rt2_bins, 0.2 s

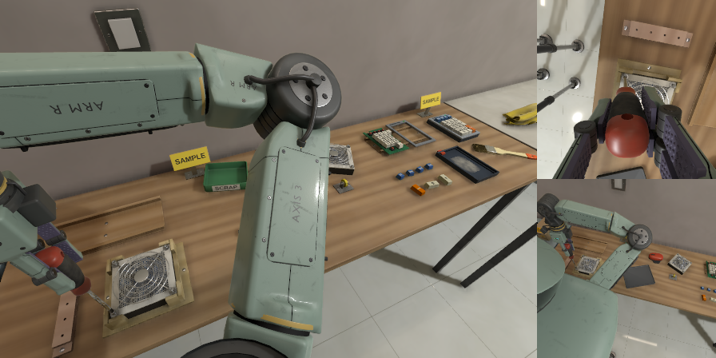R 485 192 205, 0 0 -100, 97 22 0, 31. Base. Head -20 44. Camera 233 -28 539, 68 -25 -69, -34 -94 0

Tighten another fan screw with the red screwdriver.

0 129 127 128 128 127 38 209 128 128 128 128 128
